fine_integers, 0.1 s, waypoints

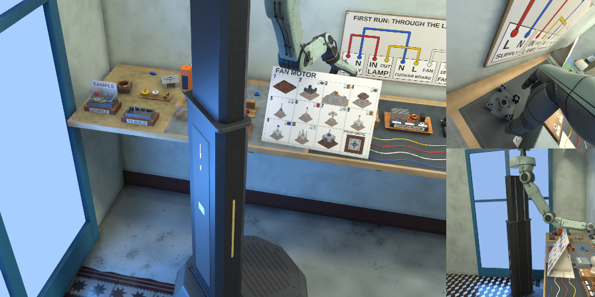R 640 282 75, -1 0 -100, 95 -30 0, 65, tips 20 -1 149, 19 114 150, 8 52 89, -13 48 80. Base. Camera -760 -1268 1183, 38 72 -58, 89 -46 1
64002,28202,7546,-25344,-18562,121,6520,1982,-114,14866,1913,11389,15022,776,5242,8934,-1347,4814,7955,0,0,0

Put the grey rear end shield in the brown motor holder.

64077,27991,5786,-25341,-18539,-2,6451,1977,-64,14930,1982,11427,14997,761,5228,8960,-1346,4815,7945,110,0,-8
